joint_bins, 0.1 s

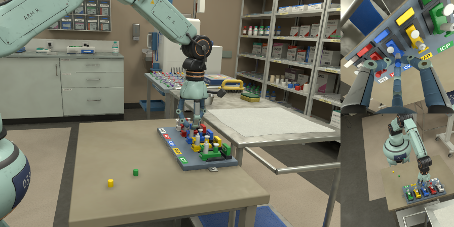R joints -8 40 79 -1 53 164, 578 80 80, 1 0 -100, -91 -42 -1, 16, tips 0 -14 147, 14 9 146, -15 9 146. Torso joints 291. Base. Camera 262 -757 374, 26 92 -28, 96 -26 4

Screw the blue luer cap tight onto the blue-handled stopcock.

128 128 128 128 128 126 33 128 127 128 129 128 128 128 128 128 128 128 128 128
